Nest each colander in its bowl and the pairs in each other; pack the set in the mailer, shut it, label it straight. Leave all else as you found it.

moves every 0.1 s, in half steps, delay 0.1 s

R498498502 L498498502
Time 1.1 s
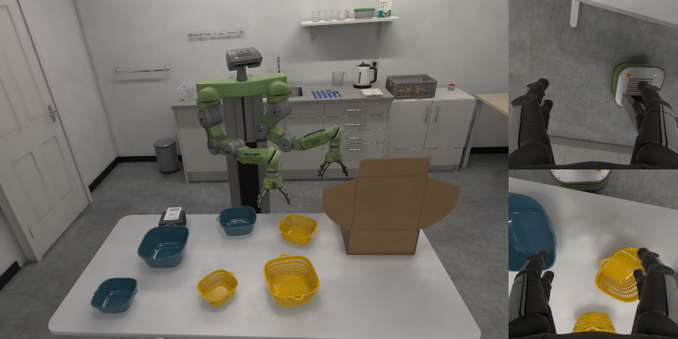C529 R511734597500600500599500511126t518426647i518574647m482574647r482426647e464686657 L599737663500600500401500489126t518574647i518426647m482426647r482574647e538702704

B503499496
B509498486
B518495473
B527493459
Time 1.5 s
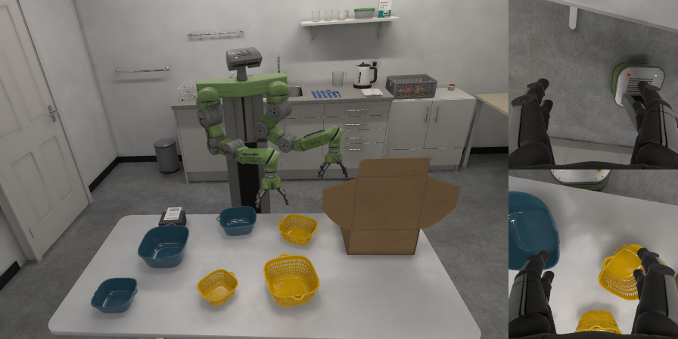C529 R507734595500600500600500508126t518426647i518574647m482574647r482426647e462686655 L597737659500600500400500492126t518574647i518426647m482426647r482574647e538701701

L495500493 B535490448
B541488438
B546486431
R496500501 B548485427
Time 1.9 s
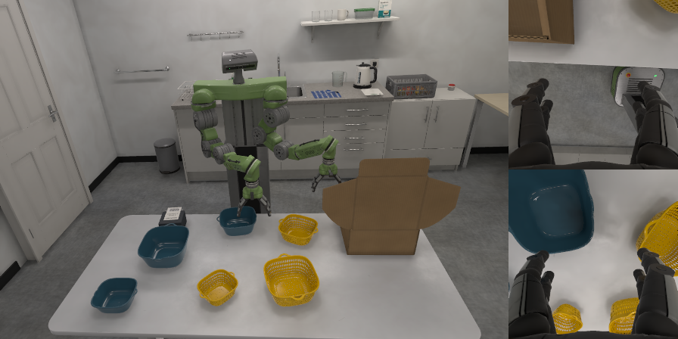C529 R482734575500600500600500492126t518426647i518574647m482574647r482426647e449686644 L581738623500600500400500508126t518574647i518426647m482426647r482574647e531701678

B549484425
B548485426
B546486430
B542487436
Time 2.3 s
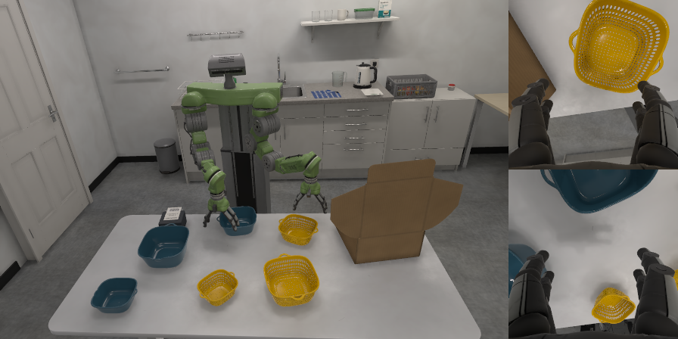C529 R443735556500600500595500470126t518426647i518574647m482574647r482426647e427686631 L550737581500600500405500530126t518574647i518426647m482426647r482574647e514701646

B536489445
B528492456
B520495469
B511497483
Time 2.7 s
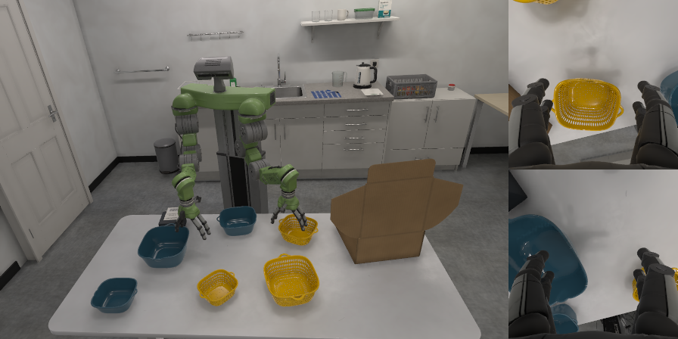C529 R414735548500600500590500456126t518426647i518574647m482574647r482426647e408686624 L524737556500600500410500545126t518574647i518426647m482426647r482574647e496701625

hold
hold
hold
hold
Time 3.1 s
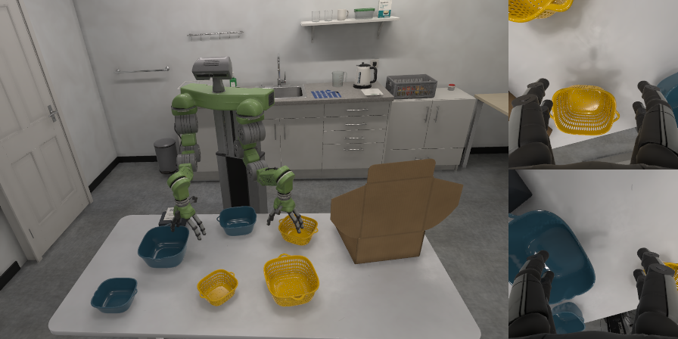C529 R411734548500600500589500454126t518426647i518574647m482574647r482426647e405686624 L521737555500600500411500546126t518574647i518426647m482426647r482574647e493701621

hold
hold
hold
hold
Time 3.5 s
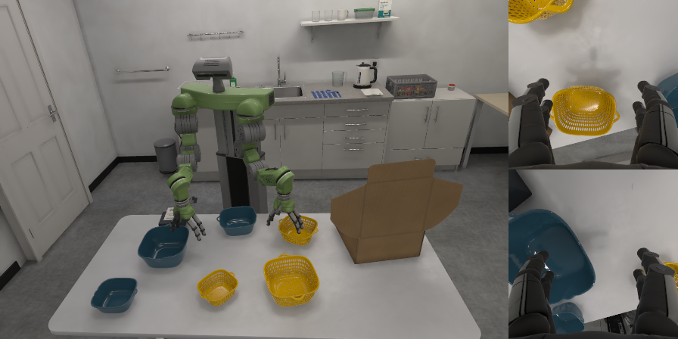C529 R411735548500600500589500454126t518426647i518574647m482574647r482426647e405686623 L521737554500600500411500546126t518574647i518426647m482426647r482574647e493702621

hold
L492498485500494498500t500495500i500505500m500505500r500495500
L482498462499490496500t500489500i500510500m500511500r500489500
L470498440499484492500t500488500i500512500m500512500r500488500
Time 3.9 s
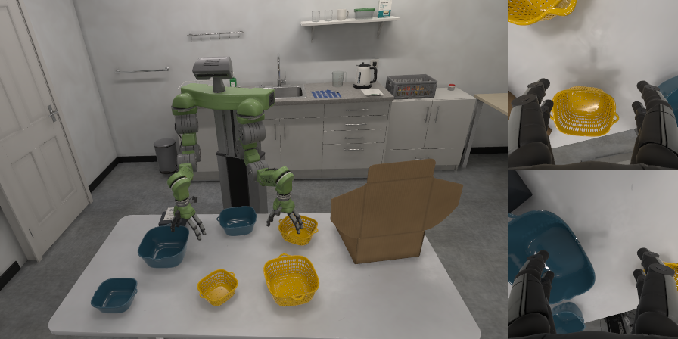C529 R411734548500600500589500454126t518426647i518574647m482574647r482426647e405686623 L519737550501600500410501543122t518569647i518431647m482431647r482569647e494701618

L466496424498478490500t500490500i500511500m500511500r500489500
L462496415496476490500t500493500i500511500m500511500r500489500
Re500498498 L460494411496476490500t500495500i500511500m500511500r500489500e494496424
L457494410496474488500t500495500i500511500m500511500r500489500
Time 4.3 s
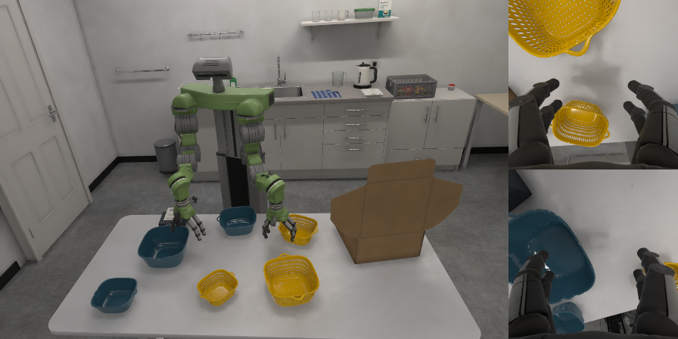C529 R411734548500600500589500454126t518426647i518574647m482574647r482426647e405686623 L513737535508600501405507529099t518558647i518443647m482443647r482557647e494699608

L457494408494474489500t500494500i500511500m500511500r500489500
L457494408494476489500t500493500i500511500m500511500r500489500
L459496409494476489500t500492500i500511500m500511500r500489500
L459496409496474488500t500491500i500511500m500512500r500488500
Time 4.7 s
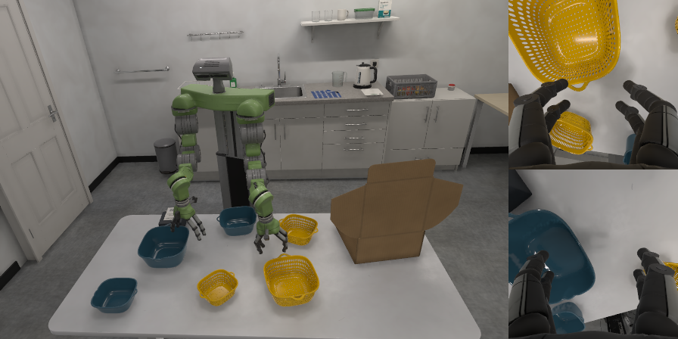C529 R411734548500600500589500454126t518426647i518574647m482574647r482426647e405686624 L503737512517599502402517508076t518550647i518458647m482458647r482542647e490694586

L459494409496474490500t500491500i500511500m500511500r500489500
L462494415494476491500t500491500i500505500m500505500r500495500
L466496424494480491500t500491500i500505500m500504500r500496500
L473496444495484493500t500493500i500501500m500501500r500499500
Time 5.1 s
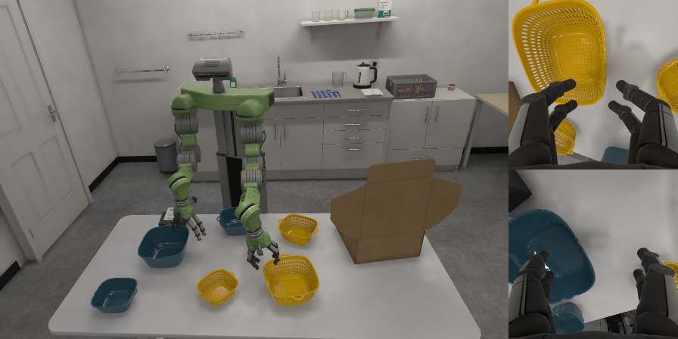C529 R411735548500600500589500454126t518426647i518574647m482574647r482426647e405686624 L496736493524597505403524490056t518539647i518467647m482467647r482533647e485684568

L482494462495490495500t500492498i500516496m500516496r500484496
L491496483496496499500t500498500i500502500m500502500r500498500
Lt500495499i500506499m500506499r500494499
L501498504t500498500i500494501m500494501r500506501
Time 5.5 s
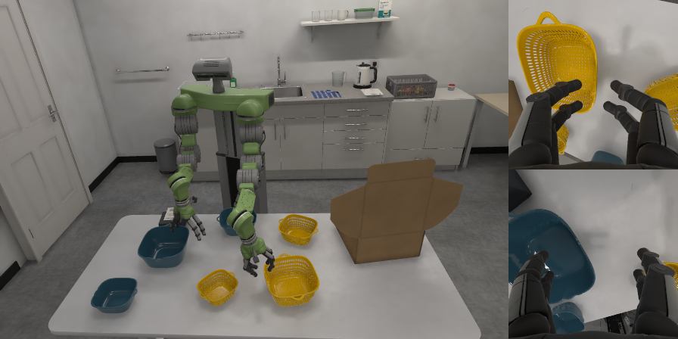C529 R411734548500600500589500454126t518426647i518574647m482574647r482426647e405686624 L493736488525597504405526485043t518533646i518473646m482474646r482526646e483680563

hold
Lt500500501
hold
L499498504
hold
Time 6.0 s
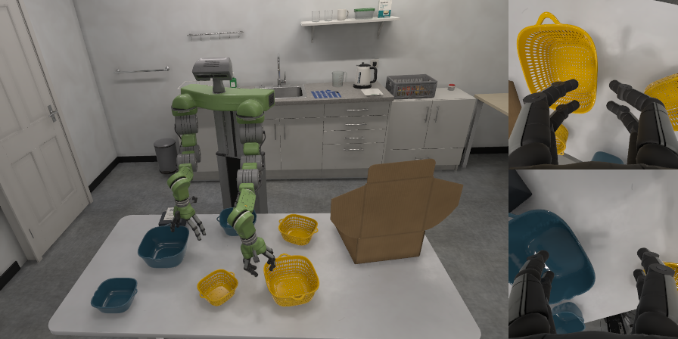C529 R411734548500600500589500454126t518426647i518574647m482574647r482426647e405686624 L493736488525597504404526485045t518531647i518470646m482470646r482530646e483680563

hold
L499496504
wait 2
L503520504500498500500t500494500i500504501m500504501r500496501
L507542503
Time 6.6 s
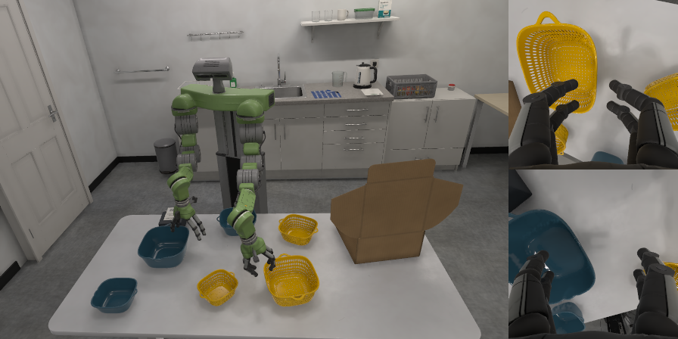C529 R411734548500600500589500454126t518426647i518574647m482574647r482426647e405686624 L493736488525597504404526485045t518531647i518470646m482470646r482530646e483680563

L511554502t500494499i500505500m500504500r500496500
L511554502500500498500t500494500i500506500m500505500r500494500
L511548504t500494500i500506500m500506500r500494500
L509538505i500505500
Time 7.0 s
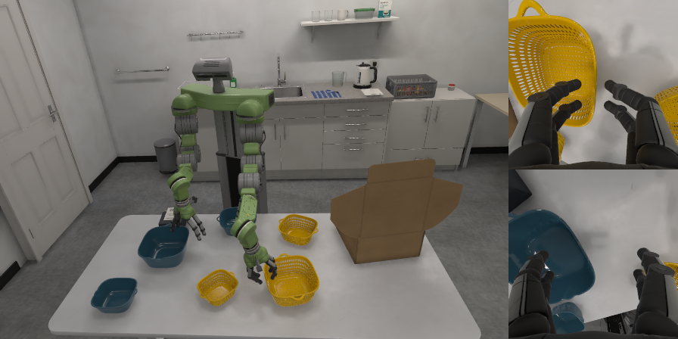C529 R411734548500600500589500454126t518426647i518574647m482574647r482426647e405686624 L496748488526596505405526484031t518523647i518475647m482475647r482525647e484685562

L505520503t500495500i500506500m500505500r500495500
Lt500495500i500506500m500506500r500494500
Lt500495500i500506500m500506500r500494500
L499498504t500495500i500506500m500506500r500494500
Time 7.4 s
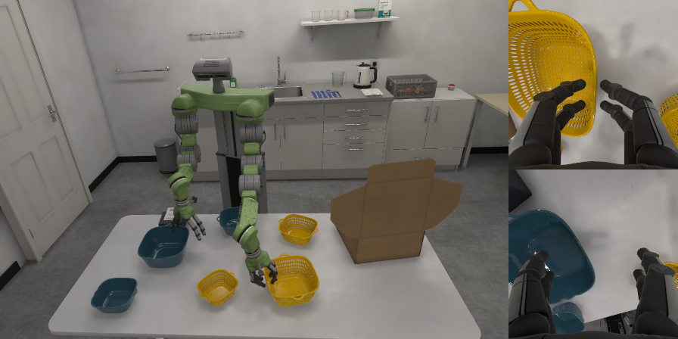C529 R411734548500600500589500454126t518426647i518574647m482574647r482426647e405686624 L497752488526596505405526484018t518516647i518482647m482481647r482518647e484687562

Lt500495500i500506500m500506500r500494500
Lt500495500i500506500m500506500r500494500
Lt500495500i500506500m500506500r500494500
Lt500495500i500506500m500506500r500494500
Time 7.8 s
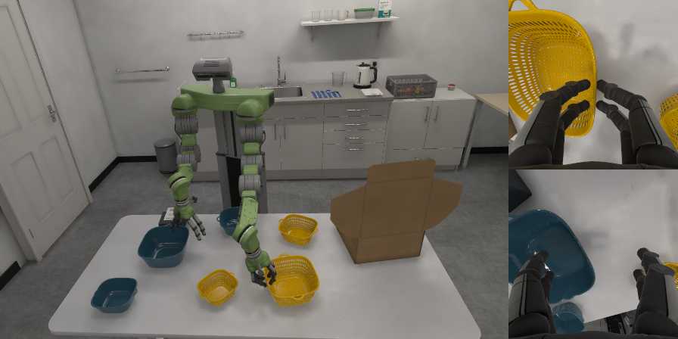C529 R411734548500600500589500454126t518426647i518574647m482574647r482426647e405686624 L497752488526596504405526484006t518510647i518489647m482488647r482512647e484687563

Lt500495500i500506500m500506500r500494500
Lt500499499i500502499m500502499r500498499
Lt500490495i500514492m500514493r500487493
Lt500482489i500527483m500526484r500475484
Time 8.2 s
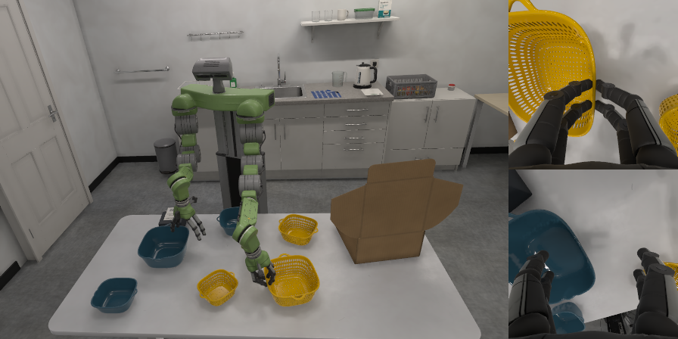C529 R411734548500600500589500454126t518426647i518574647m482574647r482426647e405686624 L497752488526596504405526484000t518507647i518493647m482492647r482507647e484687563

R501498506498500500500 L499494504t500476485i500533477m500533478r500467478
R510498523488500498500 L499476504t500477486i500532479r500469479
R521498541475500496500 L499454504m500531480r500469480
R526496549471500496500 L501428504
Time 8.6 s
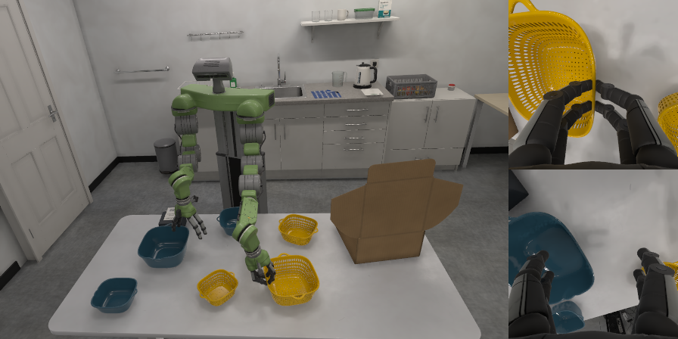C529 R413734550501600494589496454126t518426647i518574647m482574647r482426647e405688627 L497750488526596505405526484000t518506645i518494646m482494646r482506645e484687563

R523494545475500498500 L499408506r500470481
R512496526486500498500 L495398505e497452496
L489398506500502500500e493454493
L475416510502514500500
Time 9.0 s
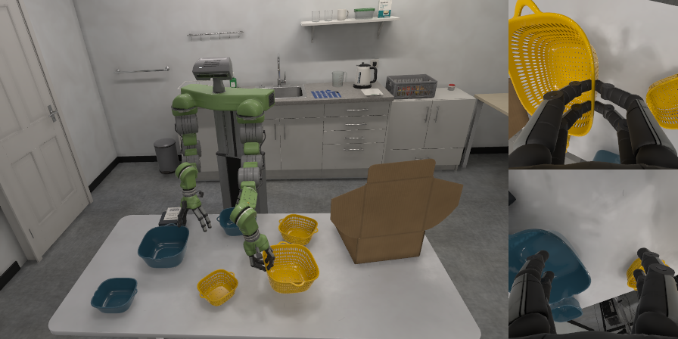C529 R417733557503598479589488455126t518426647i518574647m482574647r482426647e405698642 L496728489526597503405526485000t518505645i518493646m482493646r482505645e484677563

L466440517502528500500
R499500504 L465464522502542498500
L469476521500552498500
L469486521500556500500
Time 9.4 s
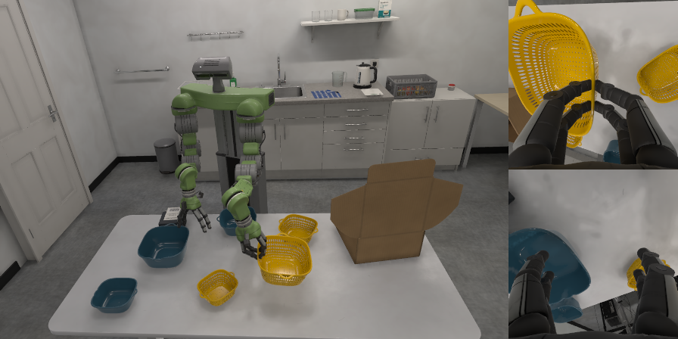C529 R417734556503598479589488455126t518426647i518574647m482574647r482426647e405698642 L489719491526596496404527513000t518505645i518493646m482493646r482505645e481678569

L467490519500556500500
R500500502 L463494520502556498500
L459496521502556498500
Re500498498 L457496523500556500500e490536526
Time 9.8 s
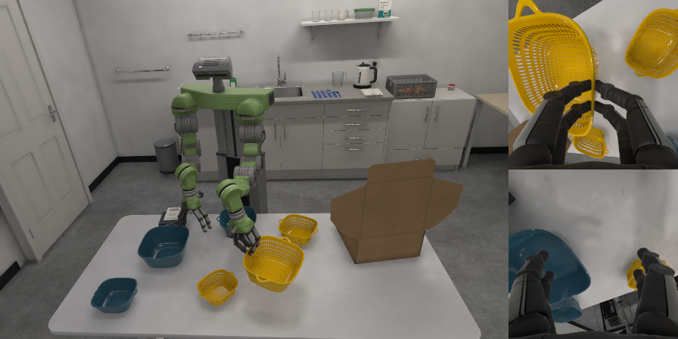C529 R417734556503598479589488455126t518426647i518574647m482574647r482426647e405698642 L482718494523596487416527547000t518505645i518493646m482493646r482505645e479683574

Re500496498 L459496525500556500500e492536524
L459498525500558500500
L457496523500556500500
L457500523500556500500
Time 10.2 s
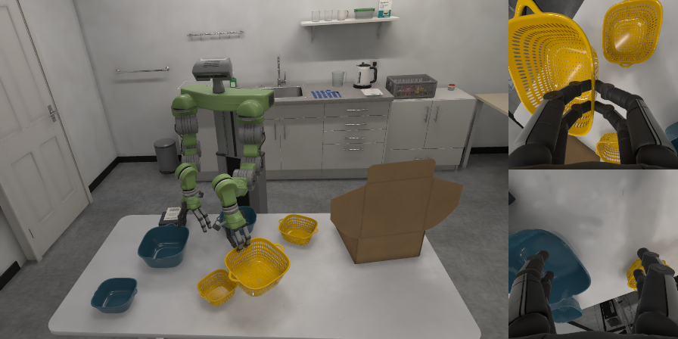C529 R417734557503598479589488455126t518426647i518574647m482574647r482426647e405697642 L473717499516596478443527578000t518505645i518493646m482493646r482505645e477690580

L457498523500558498500
L457498523500558500500
L459498523500556500500i500533478m500532479
L459498523500556500500
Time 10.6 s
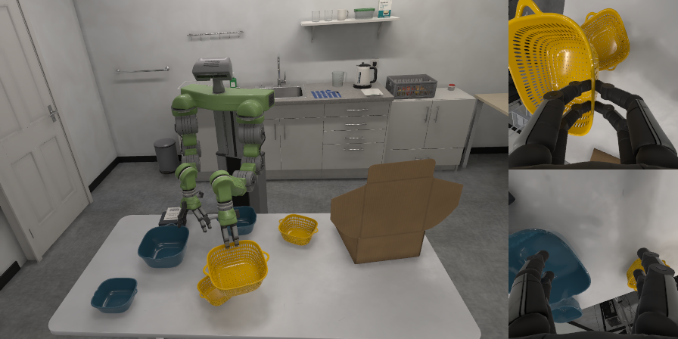C529 R417734556503598479589488455126t518426647i518574647m482574647r482426647e405697642 L463717503506596473481527594000t518505645i518493646m482493646r482505645e476694585

L459498521500558500500
L459498521500556500500
L457498523500556500500
L457498523500558502500
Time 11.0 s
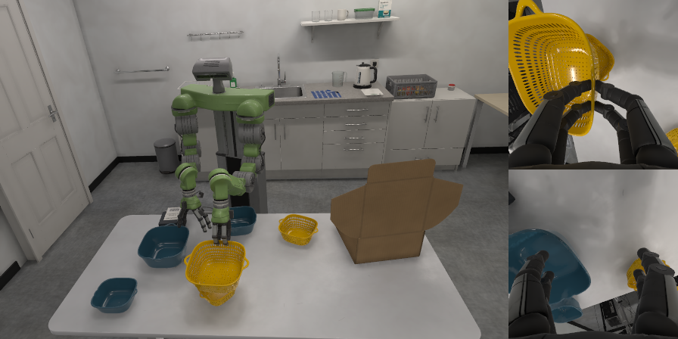C529 R417734556503598479589488455126t518426647i518574647m482574647r482426647e405697642 L454718507494596473522527594000t518505645i518493646m482493646r482505645e476697588

L459498521500558502500
L459496521500556500500
L459496521500556500500t500479488r500471482
L459498521500558502500
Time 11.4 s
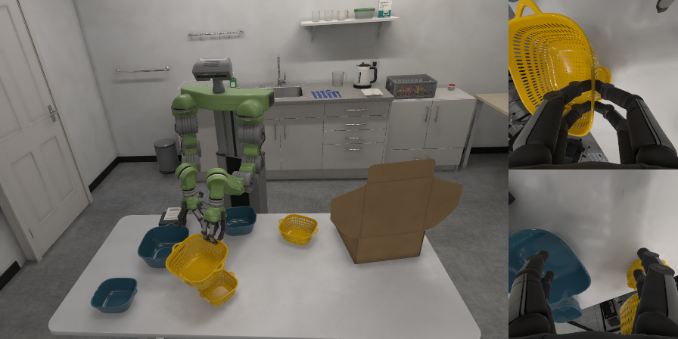C529 R417734556503598479589488455126t518426647i518574647m482574647r482426647e405697642 L445718511484596478559527576000t518505645i518493646m482493646r482505645e475697588

L459500521498556502500
Re500502498 L459498521498554502500e492484499
L463496520500550500500e491480497
Re500502498 L472496515500538500500e493482497
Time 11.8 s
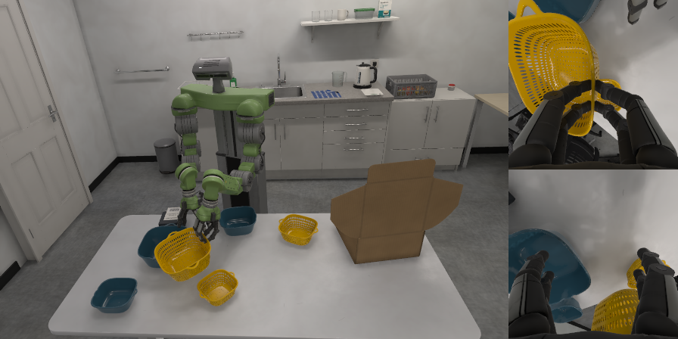C529 R417734556503598479589488455126t518426647i518574647m482574647r482426647e405697642 L436718515476596487584528546000t519505645i518493646m482493646r482505645e473695588

L480500511500526502500
L489498508500514502500
hold
hold
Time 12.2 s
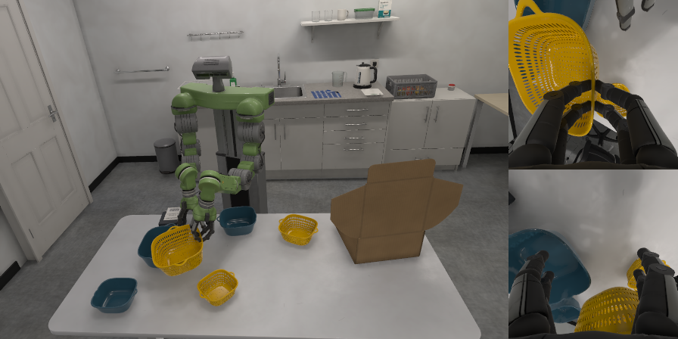C529 R417734556503598479589488455126t518426647i518574647m482574647r482426647e405698642 L432718517474596491591528531000t519505645i518493646m482493646r482506645e472693587

hold
hold
R499498504
hold
R499498504
L500498502498500500500
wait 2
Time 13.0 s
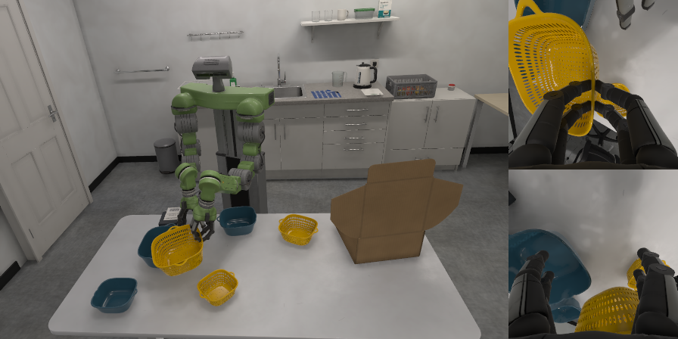C529 R417734557503598479589488455126t518426647i518574647m482574647r482426647e405698642 L432718517473596491591528531000t519505645i518493646m482493646r482506645e472693587

B498501496
B491504484
B482508467
B474512452
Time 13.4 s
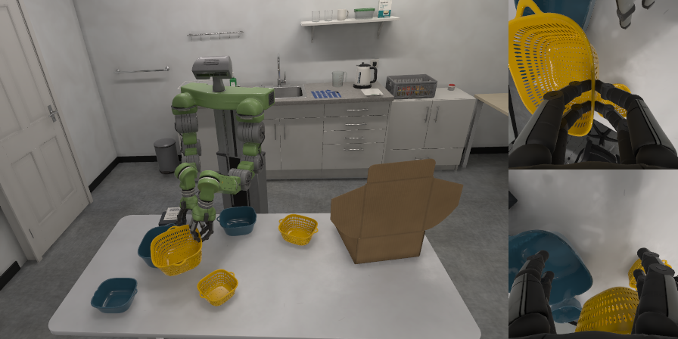C529 R414734559502598480587488452126t518426647i518574647m482574647r482426647e407698647 L429718519473596492592528528000t519505645i518493646m482493646r482506645e471693589

B469516441
B465518434
R502498502 B465518433
L500500498 B467517436
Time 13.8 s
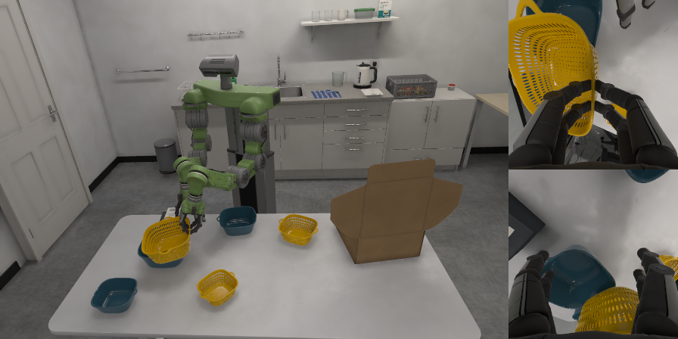C529 R409733575499598479579488440126t518426647i518574647m482574647r482426647e413698661 L417717533472596496595528514000t519505645i518493646m482493646r482506645e469693595

B472514445
Li500533477r500472483 B478511458
B486506474
hold
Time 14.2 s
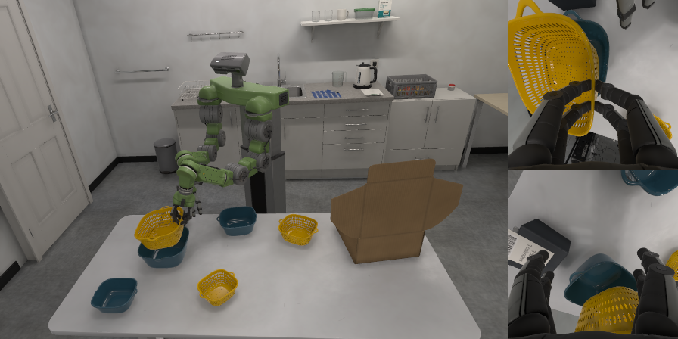C529 R405733592495598480567488427126t518426647i518574647m482574647r482426647e424698676 L405718549472596501596528497000t519505645i518493646m482493646r482506645e467693601

hold
hold
hold
hold
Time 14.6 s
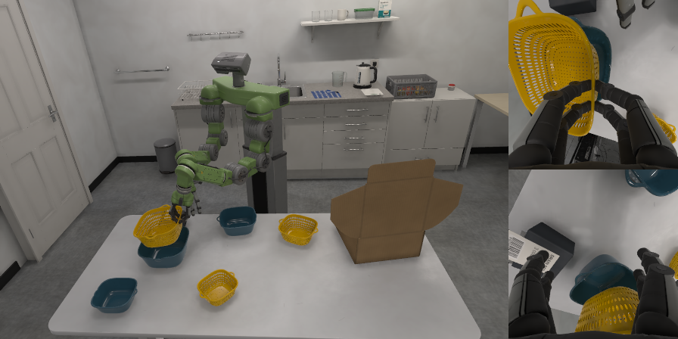C529 R404734593495598480566488426126t518426647i518574647m482574647r482426647e424698677 L404718550472596501596528496000t519505645i518493646m482493646r482506645e466693601

hold
hold
hold
hold
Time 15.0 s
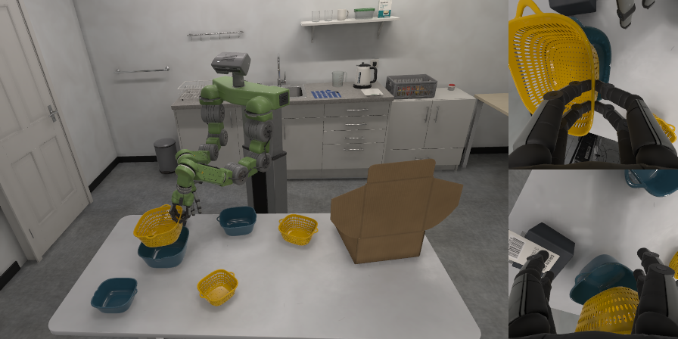C529 R404733593495598480567488426126t518426647i518574647m482574647r482426647e424698677 L404717550472596501596528496000t519505645i518493646m482493646r482506645e467693602

hold
R506498525 L501498504
R514498550 L503498506
R518500572e513526557 L504500510e500500500
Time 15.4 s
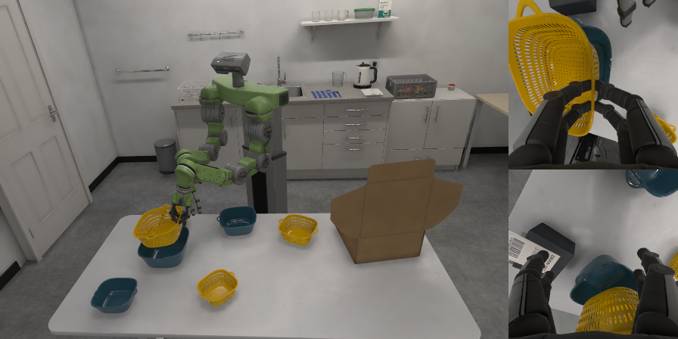C529 R404734595495598480566488426126t518426647i518574647m482574647r482426647e425698679 L404718550472596501596528496000t519505645i518493646m482493646r482506645e467693602

R519500582500502500500 L502500510
R518500572
R512500553 L499500504
R506502527
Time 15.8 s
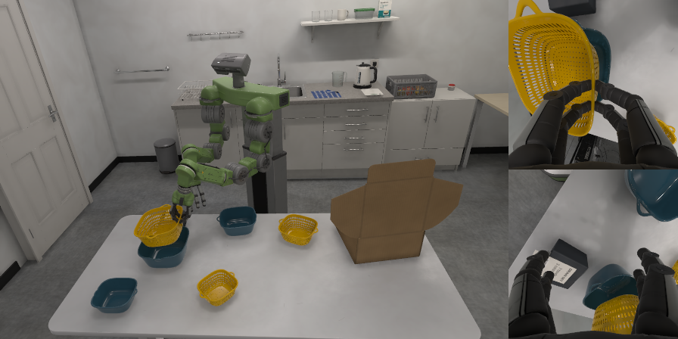C529 R408733610495598479566488426126t518426647i518574647m482574647r482426647e428703692 L404718551472596501596528496000t519505645i518493646m482493646r482506645e467693602

hold
R500498502
hold
hold
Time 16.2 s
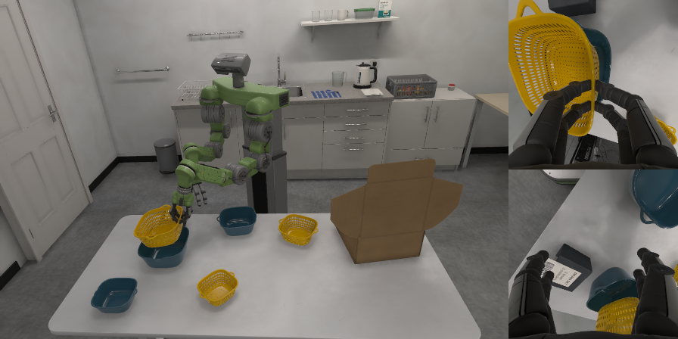C529 R409734613495598479566488426126t518426647i518574647m482574647r482426647e429703695 L404719551472596501596528496000t519505645i518493646m482493646r482506645e467694602

hold
L503496504
hold
hold
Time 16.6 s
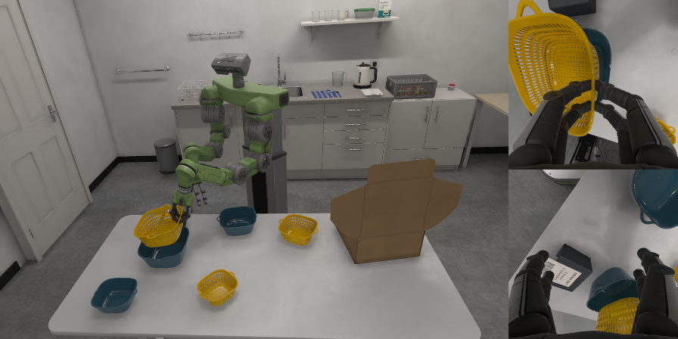C529 R409734613495598480566488426126t518426647i518574647m482574647r482426647e429703695 L404718551472596501596528496000t519505645i518493646m482493646r482506645e467693602

hold
L502518502501502504500
L504542499501504508500
L504562497502502510500i500534477m500532478r500473484
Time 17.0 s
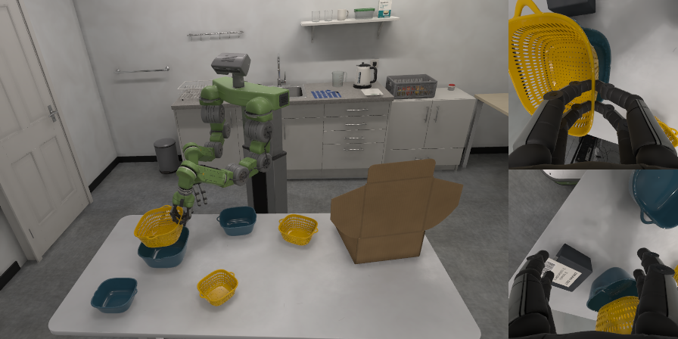C529 R409734613495598480566488426126t518426647i518574647m482574647r482426647e429703695 L404721551471596502595530495000t519505645i518493646m482493646r482506645e468695603

Re497512492 L504572497499502508500e511528504
L502574500
L502564502
L501548504
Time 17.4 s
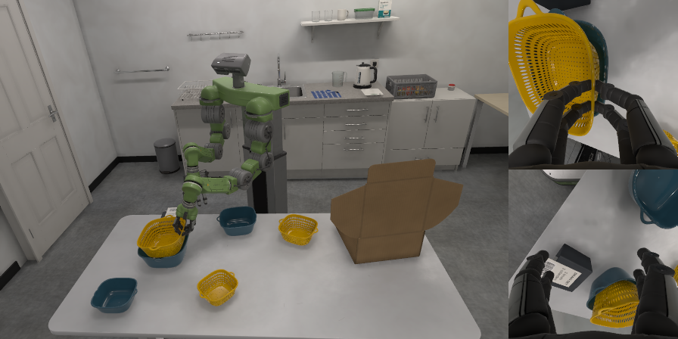C529 R409734613495598480566488426126t518426647i518574647m482574647r482426647e429704694 L405737550467594502594533494000t519505645i518494646m482494646r482506645e471703605

L501534504500500502500
L501524504
L502520502
L500510502
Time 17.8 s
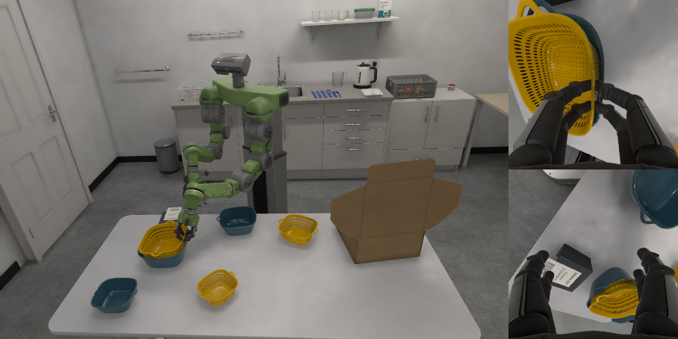C529 R409734613495598480566488426126t518426647i518574647m482574647r482426647e429704694 L405745551466594503594534494000t519505645i518494646m482494646r482506645e473707606

L500502502
hold
hold
L500496502t500484491i500527483m500526484r500479489
L498496502t500494498i500510496m500509496r500492497
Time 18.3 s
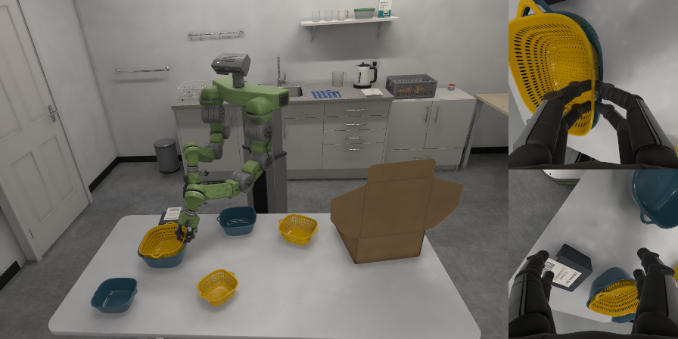C529 R409734613495598480566488426126t518426647i518574647m482574647r482426647e429704694 L405746551466594503594534494000t519506645i518493646m482493646r482506645e473708607

Lt500501500i500499500m500499500r500501500
L498496502t500501500i500499500m500499500r500501500
L498496502t500502499i500499499m500499499r500502499
L498494502t500502499i500499499m500499499
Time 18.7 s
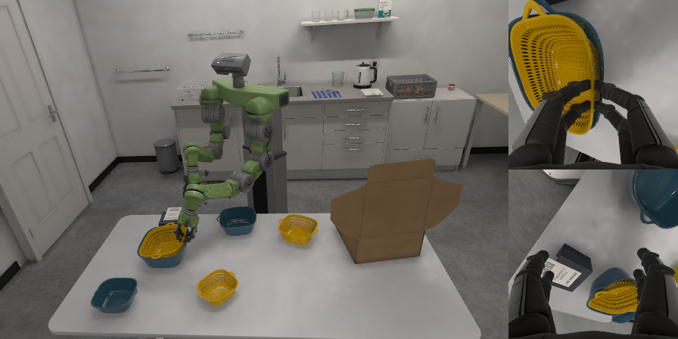C529 R409734613495598480566488426126t518426647i518574647m482574647r482426647e429704694 L404745551466594503594534494001t519508646i518491647m482491646r482508646e472708607

L498488502t500506500i500495499m500495499r500506500
L500480502t500512501i500488500m500488500r500514501
L502470502t500517501i500483501m500484501r500518501
L504462499500500498500t500517501i500482501m500482501r500518501
